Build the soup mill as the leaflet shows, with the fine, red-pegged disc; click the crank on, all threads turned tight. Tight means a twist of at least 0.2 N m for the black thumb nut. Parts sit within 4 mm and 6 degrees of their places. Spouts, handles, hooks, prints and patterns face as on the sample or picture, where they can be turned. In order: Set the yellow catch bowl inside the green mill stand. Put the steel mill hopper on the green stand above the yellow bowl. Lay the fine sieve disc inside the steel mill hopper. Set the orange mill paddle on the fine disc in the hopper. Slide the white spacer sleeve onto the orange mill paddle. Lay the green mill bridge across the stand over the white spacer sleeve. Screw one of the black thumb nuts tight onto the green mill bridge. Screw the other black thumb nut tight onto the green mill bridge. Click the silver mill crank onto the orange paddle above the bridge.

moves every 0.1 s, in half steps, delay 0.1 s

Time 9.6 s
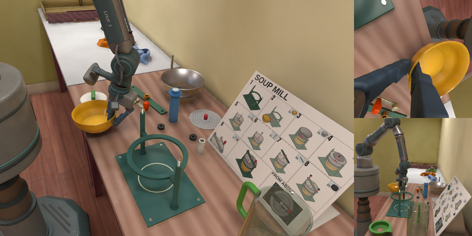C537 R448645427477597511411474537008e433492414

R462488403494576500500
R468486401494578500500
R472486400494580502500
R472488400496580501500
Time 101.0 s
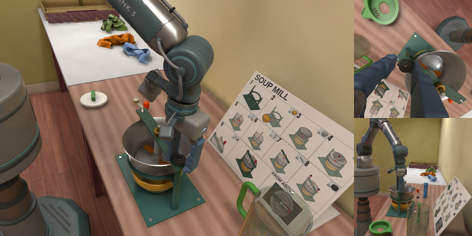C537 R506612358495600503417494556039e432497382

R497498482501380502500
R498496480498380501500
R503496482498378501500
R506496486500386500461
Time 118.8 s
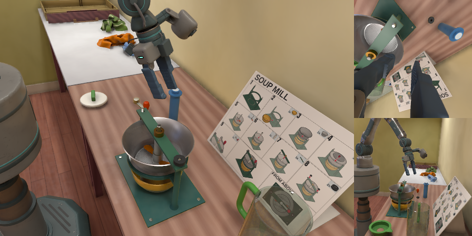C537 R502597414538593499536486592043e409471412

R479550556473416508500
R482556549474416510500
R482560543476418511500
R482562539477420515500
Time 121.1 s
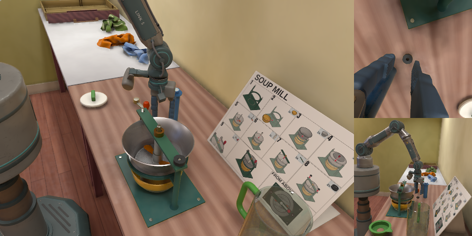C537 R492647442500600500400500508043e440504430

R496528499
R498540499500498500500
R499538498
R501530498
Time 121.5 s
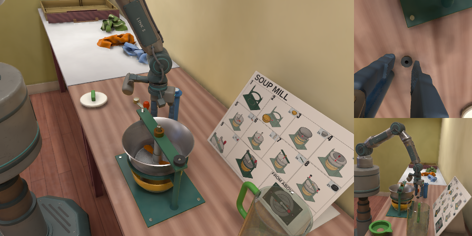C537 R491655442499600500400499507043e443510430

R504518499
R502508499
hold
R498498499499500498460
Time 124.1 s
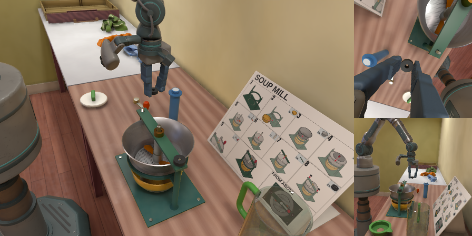C537 R483607418500600500422500437028e416476414

R457480427498474501500
R470494450498484501500
R483508472500492500500
R492508488
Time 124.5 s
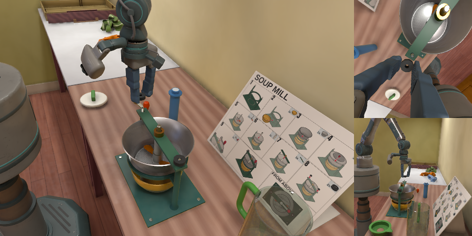C537 R477605407500600500430500428028e411473409

hold
hold
hold
hold
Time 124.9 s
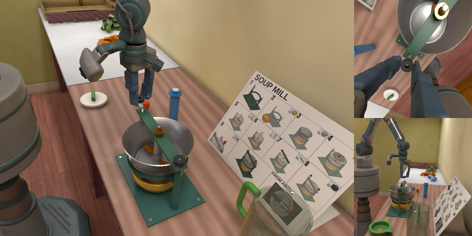C537 R477606406500600500431500428028e412473408

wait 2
R502500493500498500500
R507504488500494500500
R510508484500486500500
R511508486499480498500
R507506489499476498500
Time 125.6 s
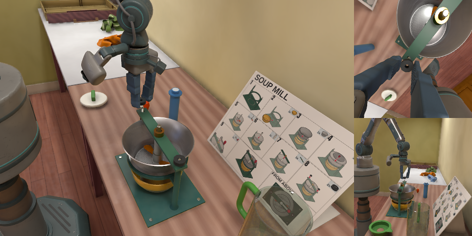C537 R479608404499600500436500423028e414475407

R503506495498474499500
R499506498498472501500
R500506500500472500500
R501506498500472500500
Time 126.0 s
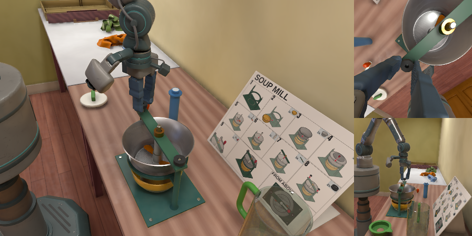C537 R480610403499600499452499412028e416476407

R501506498499472498500
R499508498499470498500
R499506498500472500500
R499504498500484500500
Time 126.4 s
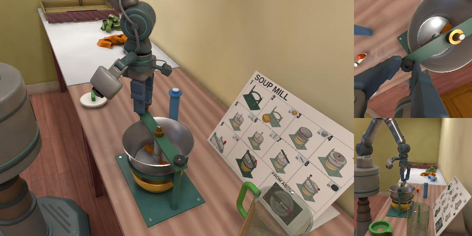C537 R481611403500600499471500404028e417477406

R498500501500494500500
hold
hold
R492500502502548499500
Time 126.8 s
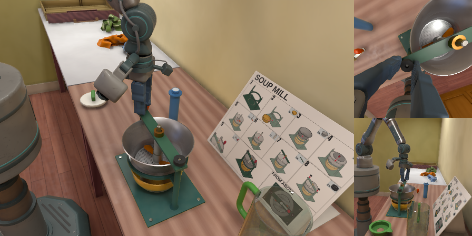C537 R481612403500600499476499403028e417477406

R487500506502594499500
R486500508502618499500
R489500512502620499500
R491500513502620499500
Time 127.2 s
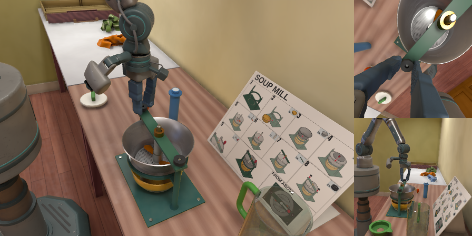C537 R479612404500600499431499428028e416476407

R494500514502620499500
R496500514502620499500
R500500513501620498500
R502500512501620498500
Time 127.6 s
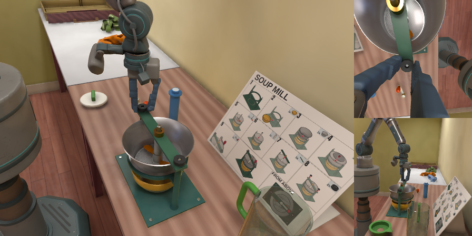C537 R478612407499600500401499514028e416476409

R503500511501620498500
R507500510499620498500
R509500508499620498500
R510500505499620498500
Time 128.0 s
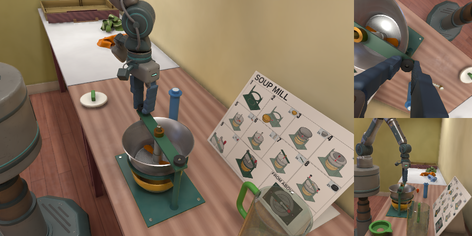C537 R480612409499600500445500583028e417477410

R509500502499620498500
R510500499499620498500
R510500497499620498500
R508500493499620498500
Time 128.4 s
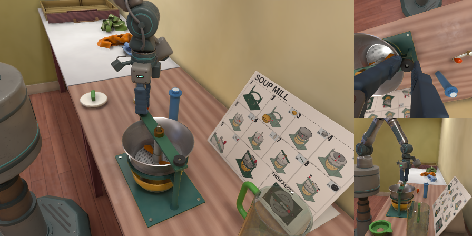C537 R483612409499600500515500599028e418478409

R506500492499622498500
R505500490500622500500
R503500489500620500500
R498500488500620500500
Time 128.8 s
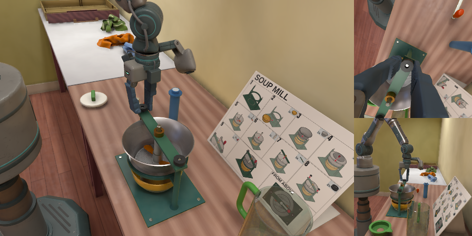C537 R485612408500600500584500554028e420479409

R496498487500620500500
R494498487498620501500
R490498488498620501500
R488498489500622500500
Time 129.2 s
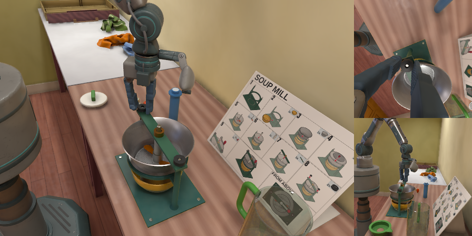C537 R485612404500600500593500463028e419479407

R487500491500622500500
R486498494500620500500
R484498496500612500500
R489498499500572500500
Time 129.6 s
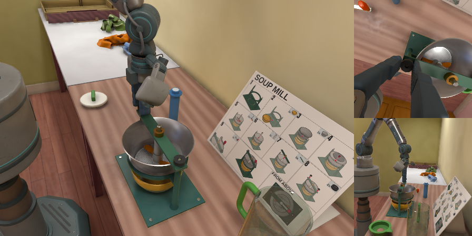C537 R483612403500600500534500406028e418478406

R494498500500530500500
hold
hold
R498498501500500500511
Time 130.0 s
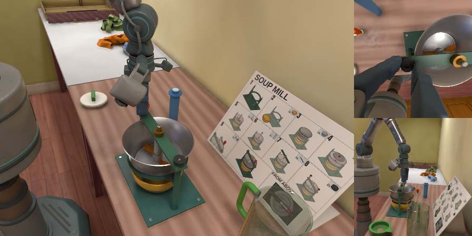C537 R482612402500600500512500401028e418477406

hold
hold
hold
R498498501
R499500496496498499500
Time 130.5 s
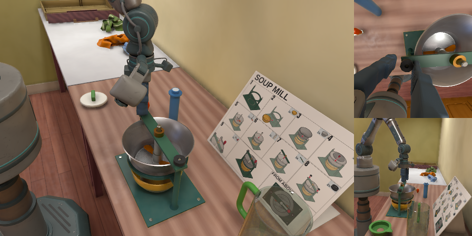C537 R482612402500600499512499401039e418477406

R500500494491490498500
R506498498489452499500
R509496503493410498500
R513496509498384499500
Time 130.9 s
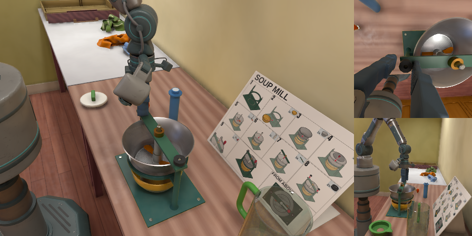C537 R483612402501600494534494406039e418478408

R512498511500380500500
R508498514502378499500
R505498515502378499500
R501496516501378498500
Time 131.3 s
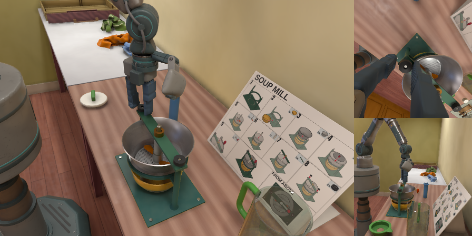C537 R486612405505600498593495465039e419478408

R498496520499378498500
R493498519500380500500
R491498517500380500500
R487498512502378499500
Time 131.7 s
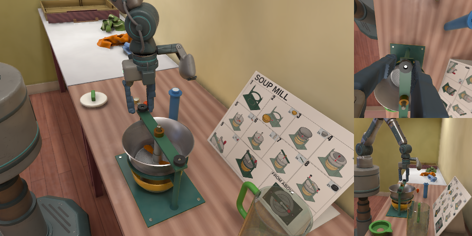C537 R486612408505600502587495548039e418478408

R483496512502378499500
R480496508500378500500
R478496504500378500500
R479498500500378500500
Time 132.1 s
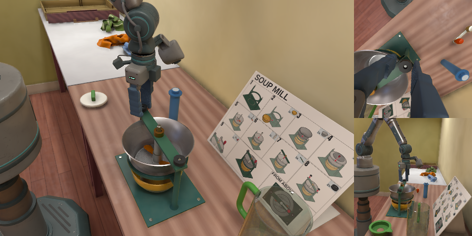C537 R483612411501600505519494598039e418477408

R480498496501380502500
R481498493501380502500
R482498489500378500500
R483498486500378500500
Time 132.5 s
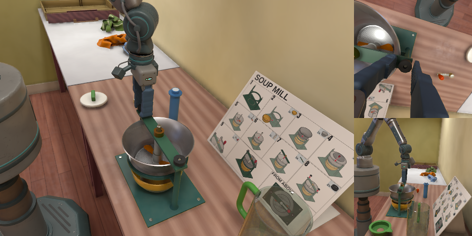C537 R479612410496600505438494578039e418477408

R487496483500378500500
R492496481500378500500
R496498480498380501500
R499498482498380501500
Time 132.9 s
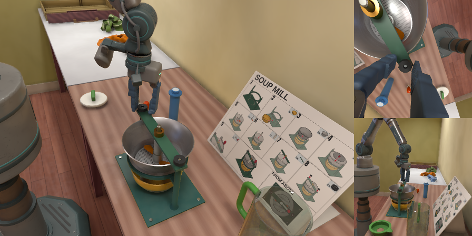C537 R477612407494600501401494513039e418477408

R504498484500378500500
R508496485500378500500
R509496487498388499461
R506498494498428499500
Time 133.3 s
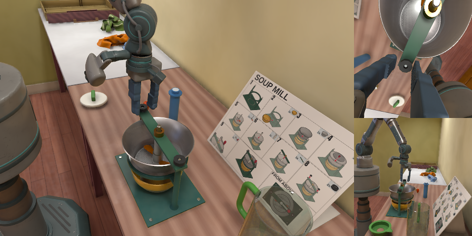C537 R479612403496600496434494425039e418477408

R502500501500472500500
R501500504500496500500
hold
hold
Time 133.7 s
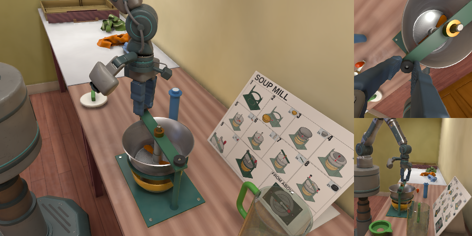C537 R480613403497600494452493413027e418478408

R493498504500548500500
R488498508500596500500
R487498512502618499500
R489498514502618499500
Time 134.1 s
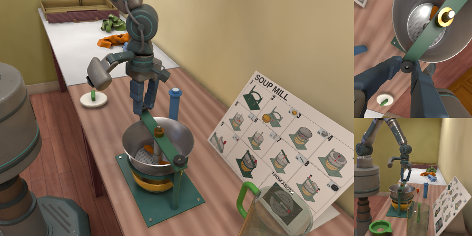C537 R479613404495600496420493441027e419478408

R492498515500618500500
R496498514500620500500
R498498515500620500500
R502498514499618498500
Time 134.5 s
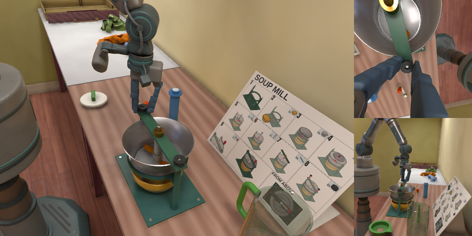C537 R478613407493600501403493522027e419478408

R504498513499618498500
R507498510500620500500
R509496508500620500500
R510496505499618498500
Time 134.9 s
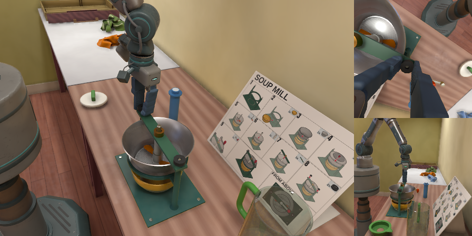C537 R480613409496600505453494588027e419478408

R511496503499618498500
R510496499499620498500
R510496497499620498500
R508496493500620500500
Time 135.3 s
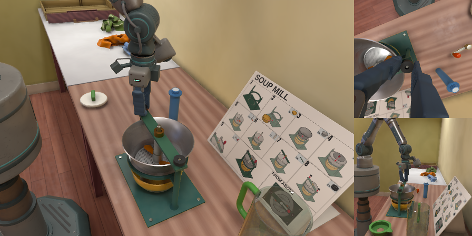C537 R483613409502600506535494594027e418478408

R508496491500620500500
R505496490499620498500
R502496487499620498500
R500496485500620500500
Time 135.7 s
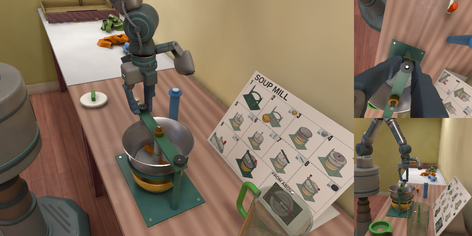C537 R485613407505600503593494535027e418478408

R496496487500620500500
R494496487498614501500
R493496490498588501500
R494496494500560500500
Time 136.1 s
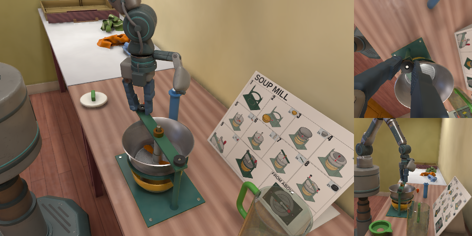C537 R485613405506600498593494463027e418477408

R494496495500544500500
R493496496501540502500
R493496496501540502500
R493496496500546500500
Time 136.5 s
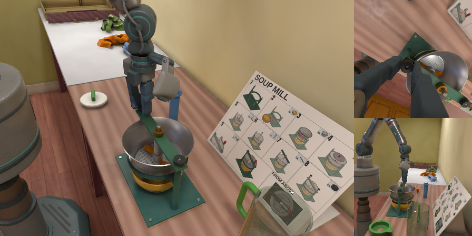C537 R484613403505600496571494430027e418478408

R488496495500572500500
R486496496500592500500
R489496497502568501500
R493496498502528501500
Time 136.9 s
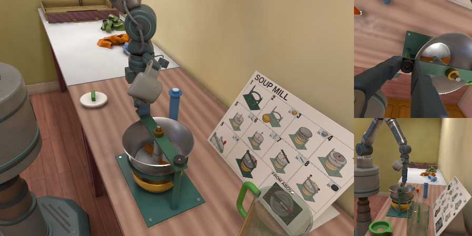C537 R483613402502600493527493404027e418478408

hold
hold
R496496499500500500512
hold
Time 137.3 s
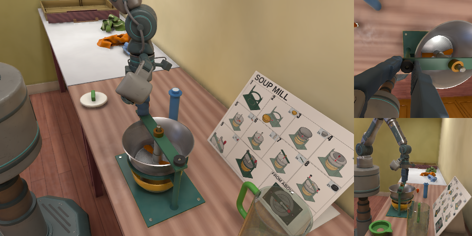C537 R483613402501600494522494403027e418478408

hold
R498496501
hold
R499496498
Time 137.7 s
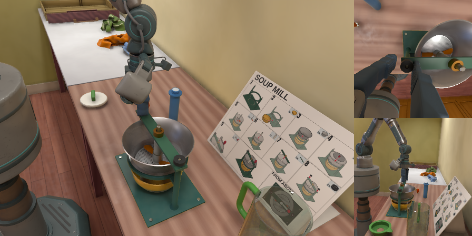C537 R483612402501600494522494403039e418478408

R501498496500492500500
R506498498500452500500
R509498503500408500500
R511496509500384500500
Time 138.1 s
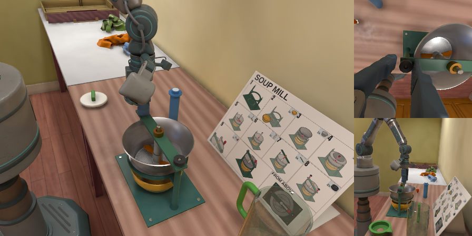C537 R484613402502600494543494410039e419478408

R510496514502378499500
R507496517502378499500
R503498516499378498500
R499498517499378498500
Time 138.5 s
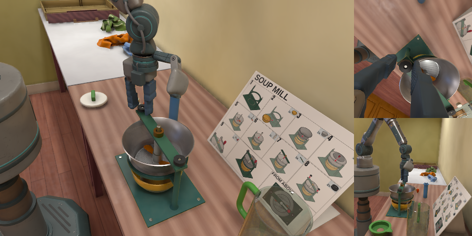C537 R486612405505600498596495474039e419478408

R495498518500378500500
R491496517502378499500
R488496516502378499500
R485496513500380500500
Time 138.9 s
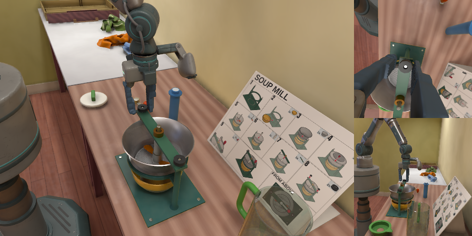C537 R485612409505600503582494557039e418478408

R483498512500380500500
R479498506500378500500
R480498502502378499500
R480496498501378502500
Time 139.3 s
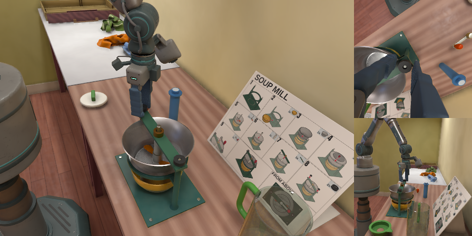C537 R482613411501600505509494599039e418477408

R479498494501378502500
R481498491500378500500
R482498489500380500500
R485496486500380500500
